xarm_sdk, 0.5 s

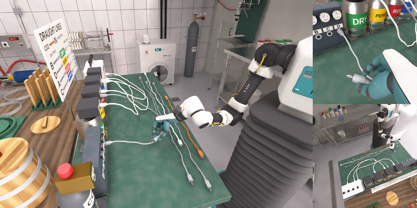R 517 -344 902, 51 15 -85, 28 -96 0, 5, tips 16 33 124, 17 60 126, 7 45 63, -10 43 56, -22 41 51. Base. Camera 826 83 1444, -48 -67 -56, -81 59 -1
arm.set_servo_cartesian([517.4, -344.4, 901.7, 179.9, -32.0, 16.2])
arm.set_gripper_position(43)
arm.move_thumb(15.9, 32.9, 124.2)
arm.move_index(16.9, 60.2, 125.5)
arm.move_middle(6.6, 45.3, 62.5)
arm.move_ring(-9.9, 43.0, 55.7)
arm.move_little(-21.8, 41.5, 50.6)
base.move(0.0, 0.0, 0.0)

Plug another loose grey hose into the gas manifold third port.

arm.set_servo_cartesian([532.2, -367.0, 913.3, 179.9, -31.6, 1.4])
arm.set_gripper_position(0)
arm.move_thumb(17.9, 48.0, 119.2)
arm.move_index(18.5, 44.2, 119.4)
arm.move_ring(-10.0, 43.3, 55.6)
arm.move_little(-21.4, 41.5, 50.6)
base.move(0.0, -0.1, 0.0)
